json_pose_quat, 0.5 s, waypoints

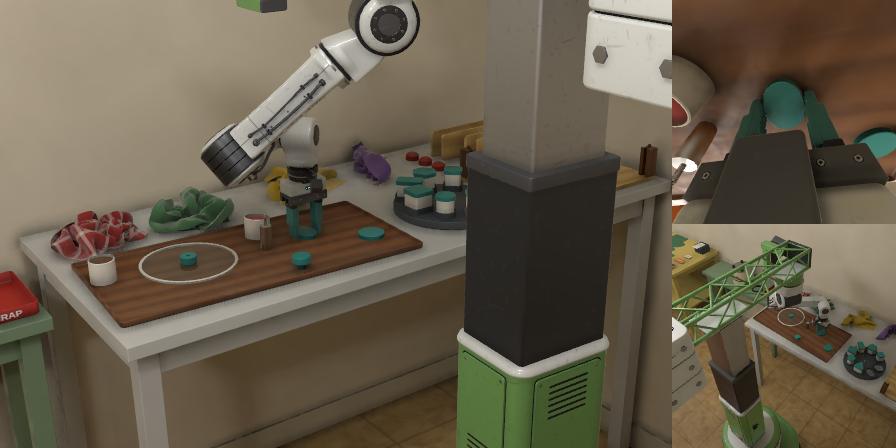R 681 -14 19, 0 0 -100, 3 -100 0, 48. Base. Camera -1069 922 810, 80 -47 -37, -51 -86 -3
{"arm": {"position": [0.681, -0.014, 0.019], "rotation": [0.001, 1.000, 0.013, -0.001], "gripper": 0.048}, "base": [0.000, 0.000, 0.000]}

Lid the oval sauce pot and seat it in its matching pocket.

{"arm": {"position": [0.682, -0.013, 0.032], "gripper": 0.036}}
